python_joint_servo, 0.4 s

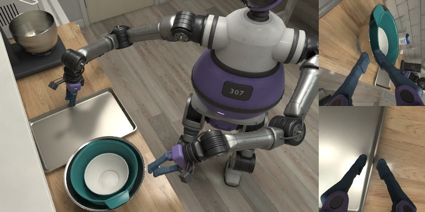R joints -18 62 38 100 -125 96 34, 363 -664 41, 22 -21 -95, -71 -71 -1, 26. L joints 65 -12 -48 61 -126 57 -112, 611 -212 146, 35 -76 -55, 10 -55 83, 13. Torso joints 252. Camera 974 -87 970, -59 -18 -79, -29 96 0
right.servo_j([-0.312, 1.075, 0.671, 1.743, -2.190, 1.671, 0.593])
right.gripper.move(0.026)
left.servo_j([1.130, -0.202, -0.843, 1.063, -2.191, 0.992, -1.957])
left.gripper.move(0.013)
torso.move(0.252)

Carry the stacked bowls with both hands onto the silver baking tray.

right.servo_j([-0.106, 1.216, 0.484, 1.672, -1.952, 1.631, 0.569])
right.gripper.move(0.022)
